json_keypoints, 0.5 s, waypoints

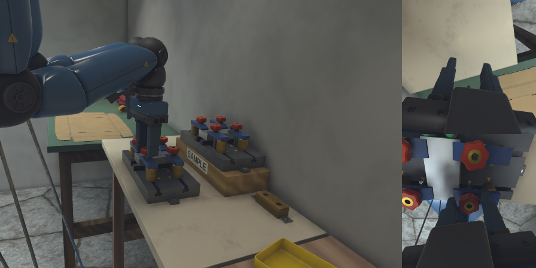R 343 -49 811, 0 0 -100, 25 -97 0, 40. L 398 266 820, 0 0 -100, -86 52 0, 40. Base. Camera 141 -702 1046, 45 85 -27, 89 -45 8
{"right": {"points": [343.3, -48.6, 930.5, 335.5, -19.8, 810.6, 350.4, -77.4, 810.5]}, "left": {"points": [398.1, 265.4, 939.9, 372.3, 281.3, 820.0, 424.1, 250.0, 819.9]}, "base": [0.0, 0.0, 0.000]}

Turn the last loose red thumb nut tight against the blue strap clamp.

{"right": {"points": [343.9, -48.1, 931.1, 313.8, -44.3, 811.2, 372.7, -52.6, 810.9]}, "base": [0.1, 0.0, 0.000]}
